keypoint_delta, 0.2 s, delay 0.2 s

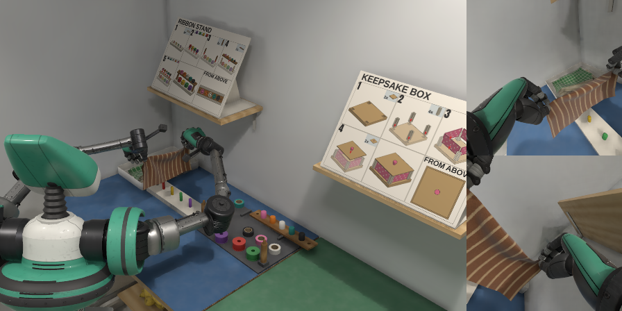R -180 944 1855, -25 73 64, -51 -66 55, 0, tips 15 44 123, 20 56 126, 3 54 124, -13 50 122, -28 52 109. L -333 937 1722, 15 93 33, 58 19 -80, 0, tips 17 -43 122, 21 -57 125, 4 -54 124, -13 -51 122, -27 -53 109. Base. Camera 1165, 0 47 88, 100 -1 0

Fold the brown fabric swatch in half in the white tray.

R500500500t502513495i499488495m501497499r500500500l500500500 L500500500t500488495i500510496m500504498r500500500l500500500 B564510501
